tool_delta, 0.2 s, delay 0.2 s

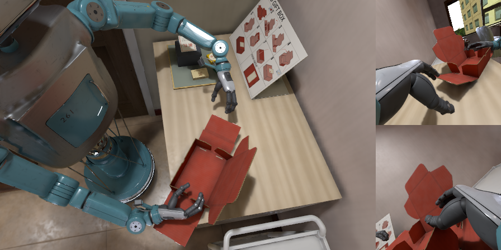R 21 805 142, 60 -3 80, 77 -23 -59, 40, tips 26 24 124, 21 80 125, 5 80 125. L 142 787 493, -19 86 -48, -54 32 78, 82, tips 15 2 125, 21 -95 125, 4 -95 126. Base. Camera 1704, 0 89 45, 100 -1 0

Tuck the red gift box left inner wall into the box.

R489493498500500500510t490490500i500500500m499500500 L480507535508520487474t500487500i500515500m500514500 B500500500
